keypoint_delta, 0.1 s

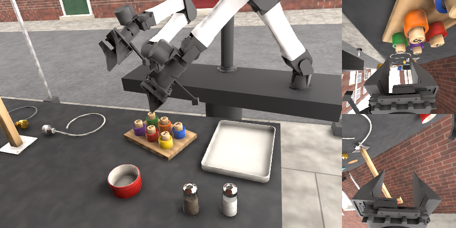R -242 317 914, -48 28 -83, 67 -49 -55, 75. L -105 452 818, -71 69 13, -19 -1 -98, 53. Camera 544, -5 51 86, 99 10 0

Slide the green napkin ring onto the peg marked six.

R500500500500500500500500500 L527464492498498501498499501
